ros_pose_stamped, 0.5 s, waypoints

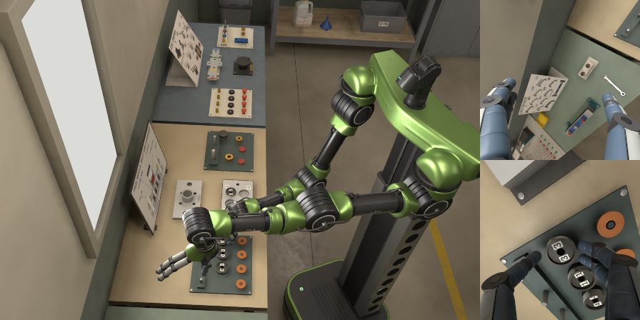R 594 -203 891, 0 -1 -100, -68 74 0, 56, tips 0 -37 145, 12 36 146, -12 36 146. L 846 160 1351, 49 -4 -87, -87 -1 -49, 126, tips 0 75 145, 12 -74 147, -12 -74 147. Base. Camera 972 828 2561, -27 -63 -73, -93 35 4
right_pose: {position: {x: 0.5942, y: -0.2032, z: 0.8913}, orientation: {x: 0.362, y: -0.932, z: 0.002, w: 0.001}}
right_gripper: {position: 0.0562}
right_thumb: {thumb_x: 0.0000, thumb_y: -0.0372, thumb_z: 0.1451}
right_index: {index_x: 0.0115, index_y: 0.0360, index_z: 0.1464}
right_middle: {middle_x: -0.0115, middle_y: 0.0361, middle_z: 0.1463}
left_pose: {position: {x: 0.8459, y: 0.1601, z: 1.3513}, orientation: {x: -0.683, y: 0.684, z: -0.193, w: 0.167}}
left_gripper: {position: 0.1261}
left_thumb: {thumb_x: 0.0000, thumb_y: 0.0752, thumb_z: 0.1454}
left_index: {index_x: 0.0115, index_y: -0.0741, index_z: 0.1465}
left_middle: {middle_x: -0.0115, middle_y: -0.0741, middle_z: 0.1465}
base: {forward: 0.0000, left: 0.0000, turn_left: 0.000}

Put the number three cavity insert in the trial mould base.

right_pose: {position: {x: 0.5942, y: -0.2035, z: 0.8862}, orientation: {x: 0.362, y: -0.932, z: 0.002, w: 0.001}}
right_gripper: {position: 0.0471}
right_thumb: {thumb_x: 0.0000, thumb_y: -0.0322, thumb_z: 0.1451}
right_index: {index_x: 0.0115, index_y: 0.0310, index_z: 0.1464}
right_middle: {middle_x: -0.0115, middle_y: 0.0311, middle_z: 0.1463}
left_pose: {position: {x: 0.8461, y: 0.1603, z: 1.3512}, orientation: {x: -0.683, y: 0.684, z: -0.193, w: 0.167}}
